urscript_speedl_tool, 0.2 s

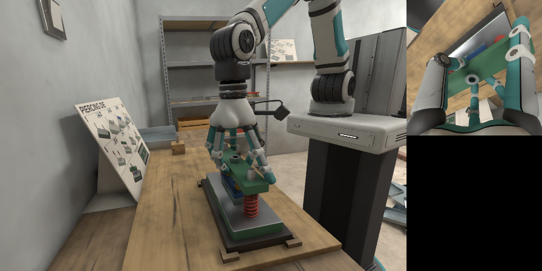R 62 176 400, 0 100 0, -98 0 -19, 49, tips 0 -34 147, 99 -35 140, 18 26 147, -18 26 147, -96 -34 142. Base. Camera 1112, -1 26 97, 100 6 0

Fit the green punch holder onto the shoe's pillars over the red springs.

speedl(in_tool([0.000, 0.000, 0.000, 0.00, 0.00, 0.00]), a=5)
rq_move(158)
set_thumb([0.000, -0.026, 0.002])
set_index([0.027, 0.003, -0.019])
set_middle([0.018, 0.021, 0.000])
set_ring([-0.016, 0.021, 0.000])
set_little([-0.040, -0.005, -0.029])
set_base([0.000, 0.000, 0.00])
